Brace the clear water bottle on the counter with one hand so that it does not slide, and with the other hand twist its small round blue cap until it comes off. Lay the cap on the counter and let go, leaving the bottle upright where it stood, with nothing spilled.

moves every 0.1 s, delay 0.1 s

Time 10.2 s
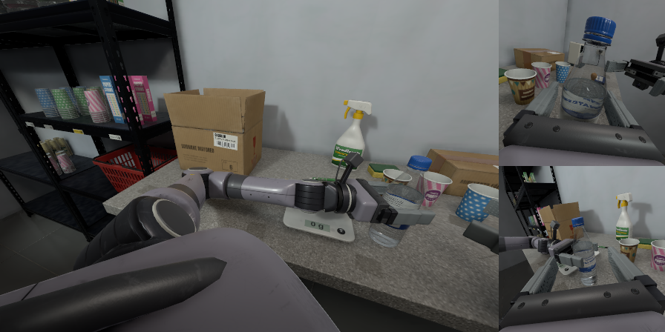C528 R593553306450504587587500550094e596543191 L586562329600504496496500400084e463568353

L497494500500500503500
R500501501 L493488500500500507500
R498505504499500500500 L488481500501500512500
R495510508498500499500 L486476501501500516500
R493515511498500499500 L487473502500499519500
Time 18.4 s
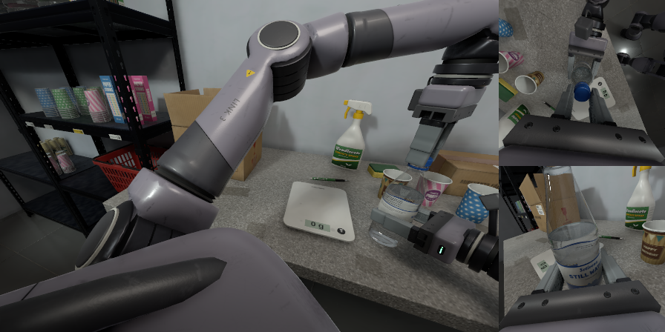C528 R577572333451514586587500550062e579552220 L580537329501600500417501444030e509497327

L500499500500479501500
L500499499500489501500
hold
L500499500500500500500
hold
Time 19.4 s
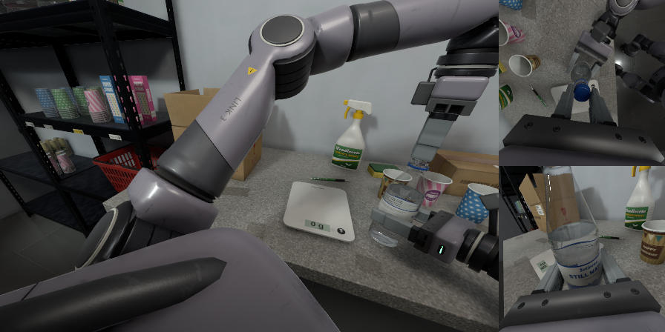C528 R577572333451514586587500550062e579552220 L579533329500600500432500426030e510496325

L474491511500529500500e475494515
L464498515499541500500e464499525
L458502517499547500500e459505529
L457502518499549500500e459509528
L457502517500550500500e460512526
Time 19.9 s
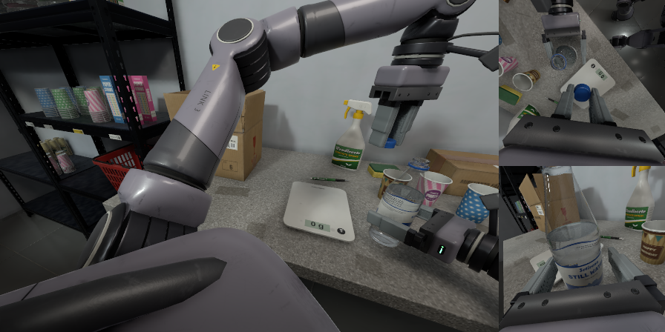C528 R577572333451514586587500550094e579552220 L562530335501600500401500483030e495494334

L456504518500550501500e462515524
L457507518500550501500e463519522
R501500499 L457509518499550501500e463523520
R504500493 L457512518500550501500e464527518
R509498484 L457514517500550501500e464528515
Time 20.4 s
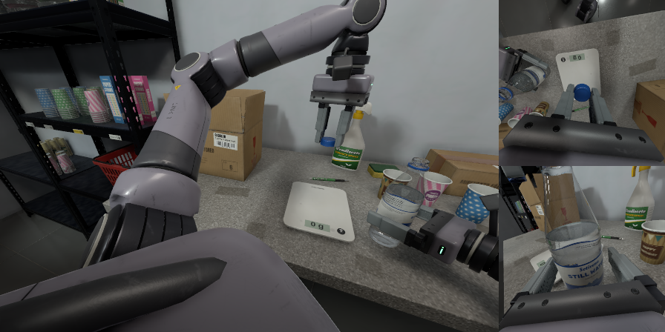C528 R577573333451514586587500550094e579552220 L539534345501600500427501568030e474504347

R516496473 L457517517500550501500
R520493465e526490464 L458518517499550501500e464533510
R523488459 L460522517499550501500e464528504
R524483456 L463526515500550501500e464526500
R523480459 L470534512500550500500e470532500
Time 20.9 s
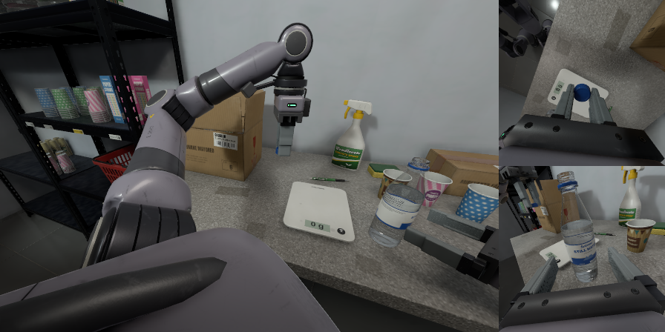C528 R587569316451514586587500549094e590548204 L517545354500600500510500599030e454520352

R519480465 L478542509500549500500
R515484474 L488549505500545501500
R510488481 L495552502500540501500
R505494490 L499552500500532500500
L500550500500524500500
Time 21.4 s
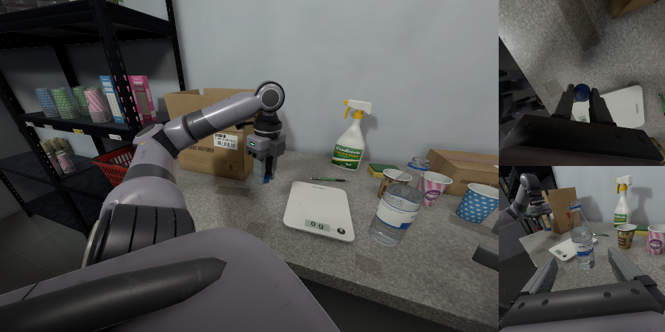C528 R595560301451514586587500549094e596542188 L508569357500600500579500561030e442539352

L500542500500515500500
L500533500500508500500
L500523500
L501516500500500499516e495498499
L501509500e497494500
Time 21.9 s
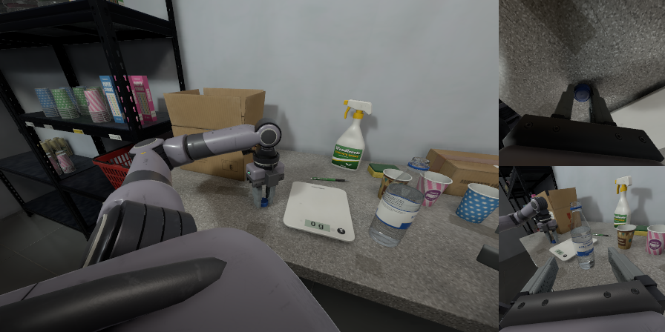C528 R596560301451514586587500549094e597542187 L509588357500600500590500544030e439547351

L500503500500500500500
hold
hold
hold
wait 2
L501492500500505500500
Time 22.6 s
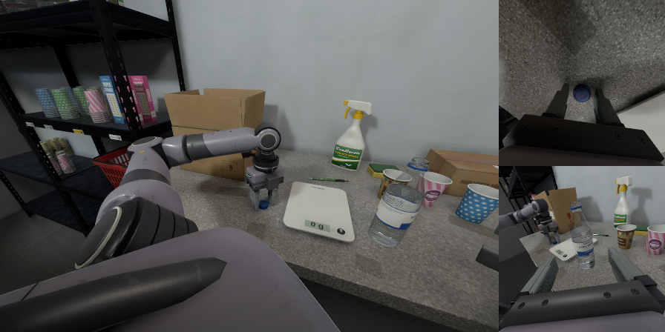C528 R595560301451514586587500549094e597542187 L509590357500600500590500544046e438546350

L503483499501511498500
L513476495504516493500
L525472491507520486538
L538472486510521479500
L547474483512520473500
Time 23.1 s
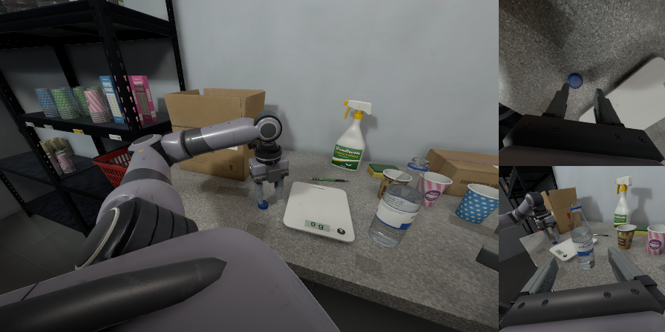C528 R596560301451514586587500549094e597542187 L514580355511599505596488523046e439545351

L551474481513519471500
L551473480513519470500
L551473478513519470500
L550472478513519470500
L547473478514520471500
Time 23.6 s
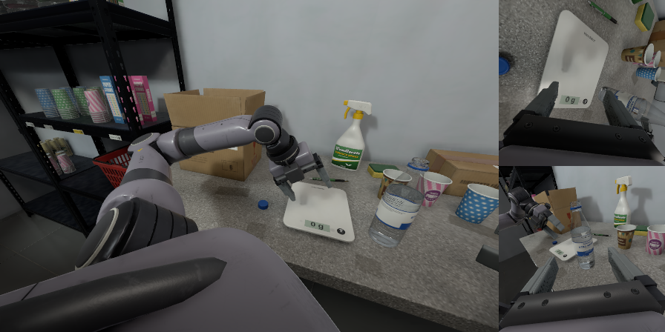C528 R596560301451514586587500549094e597542187 L540566345562577515579441481084e439544351

L544475479516520472500
L539478481520519474500
L533482482524518476500
L526488485527517479500
L519493487530515482500
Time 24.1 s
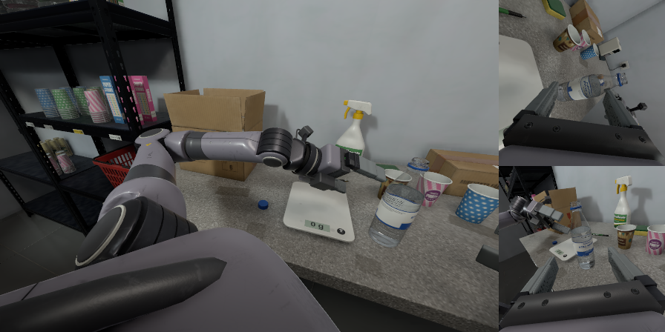C528 R595560301451514586587500549094e597542187 L563553335593536506531429437084e443541353

L512499490532512485500
L506503493533509487500
L503505495532507489500
L501505496530505491500
L500504497523504493500
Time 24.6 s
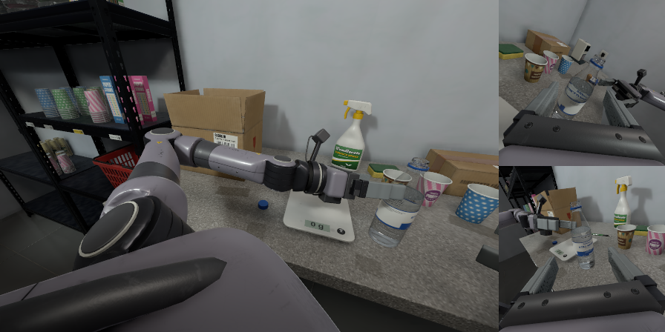C528 R596560301451514586587500549094e597542187 L569552330600510498501474403084e446541354

L500502498516502495500
L500501500508501497500
hold
hold
hold
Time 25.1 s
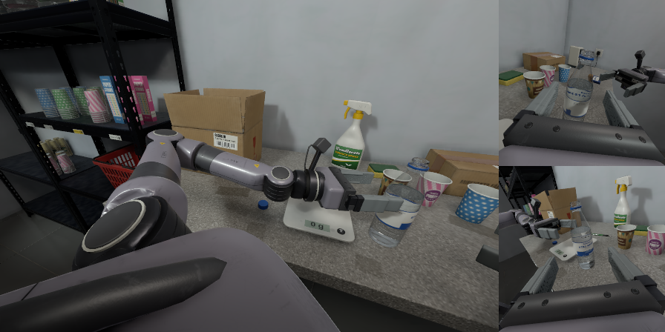C528 R596560301451514586587500549094e597542187 L569554329600503496496500400084e446542354

L504505500
L509512500
L519516500e525492506
L527515499
L530510498
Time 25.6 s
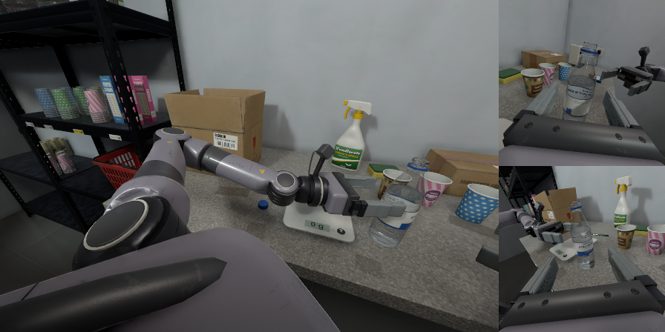C528 R596560301451514586587500549094e597542187 L573558329600503496496499400084e452541355

L527507498
L522503499
L517502499
L509501500
hold
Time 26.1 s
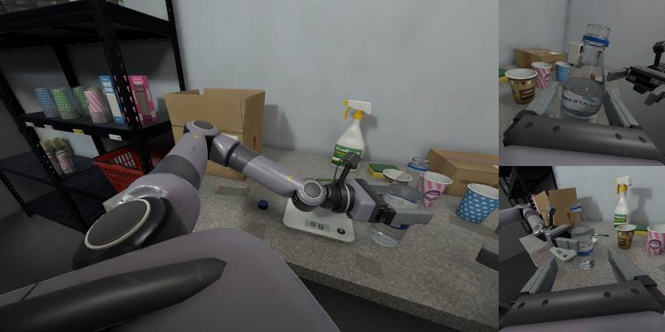C528 R595560301451514586587500549094e597542187 L586561329600503496496500400084e468538357

hold
L500500500500500500475
hold
hold
hold
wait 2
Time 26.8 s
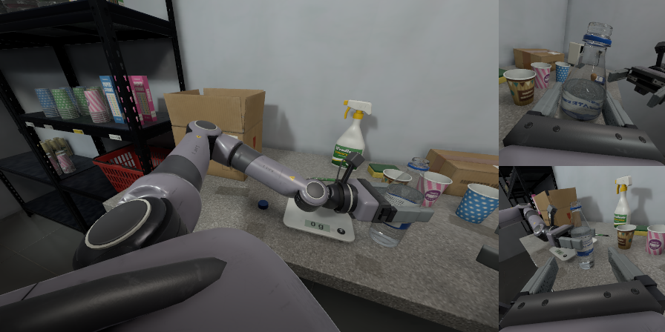C528 R596560301451514586587500549094e597542187 L587561329600503496496500400067e469538358

hold
hold
L499492501
L499484504500498501500
L497474514501493500500
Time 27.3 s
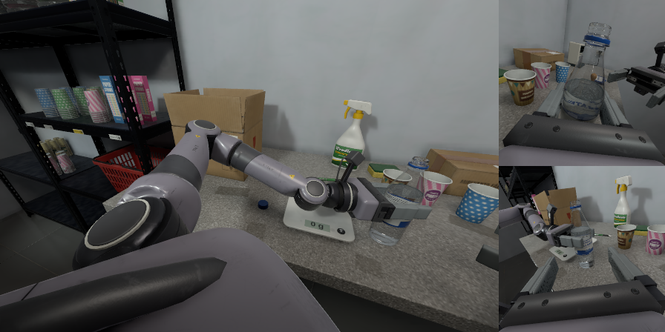C528 R595560301451514586587500549094e596542187 L587560329600504496496499400062e468537357

L494472526501488500500
R500500500 L492478540500483499500
L489486549500479499500
L486491553500477500500
L482492553500476500500
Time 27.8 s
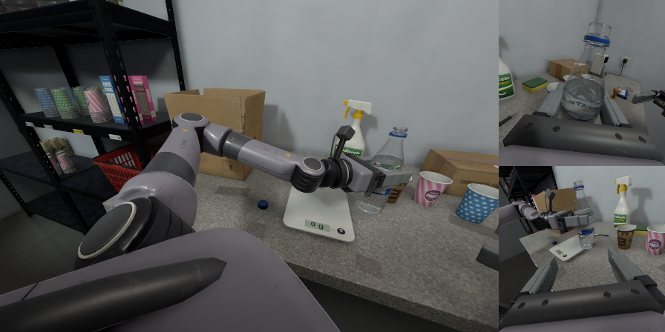C528 R596560301451514586587500549094e596542187 L582549348597504525525500403062e463533357

L477494552500477500500e488508499
L473496550500478500500
L470499549500479500500
L469499547501480499500
L466500545501480499500
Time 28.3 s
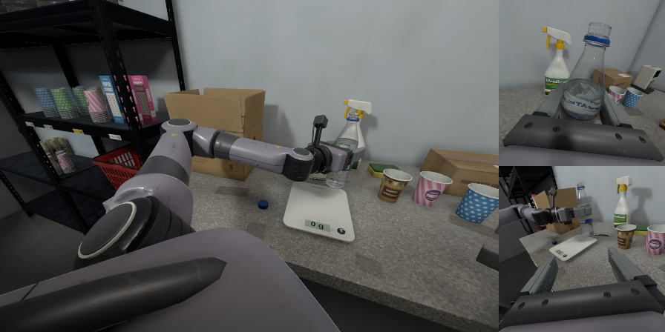C528 R596560301451514586587500549094e597542187 L568548375579504561561500421062e456536356

L465501544500481500500
L464502543500481500500
L464502542500481500500
L463502542500481500500
L463502542500482500500
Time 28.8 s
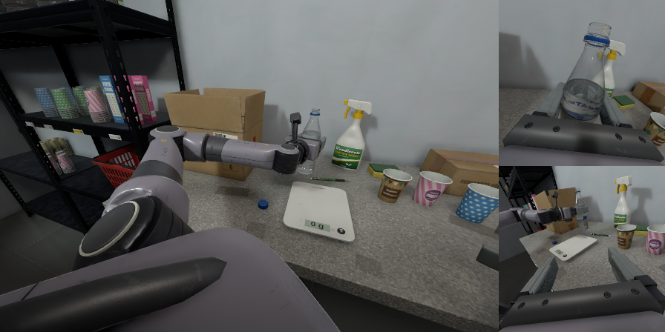C528 R596560301451514586587500549094e597542187 L548549398553504585585500447062e448540354

L463502541500482500500
L463501541500482499500
L465502542500482500500
L468504543501483500500
L477508543501488500500
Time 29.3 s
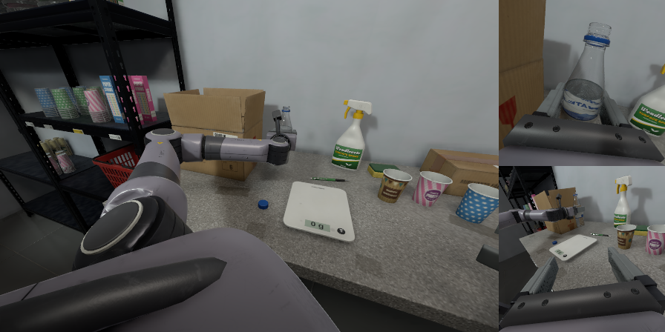C528 R596560301451514586587500549094e597542187 L528551421522504598598500478062e446542354

L487512541500493500500e512495502
L496516532
L501519520
L503519510
L503515505500501500522
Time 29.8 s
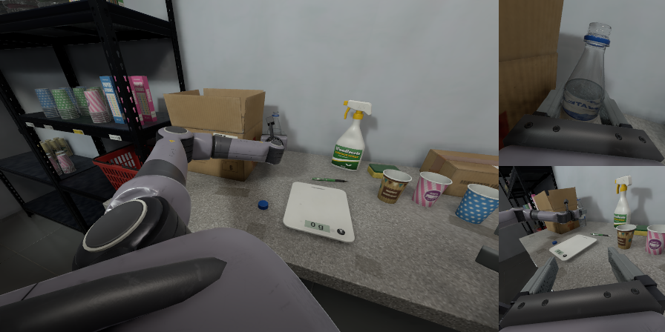C528 R596561301451514586587500549094e597542187 L523560438512503599599500488062e452541355

L502508502
hold
hold
hold
hold
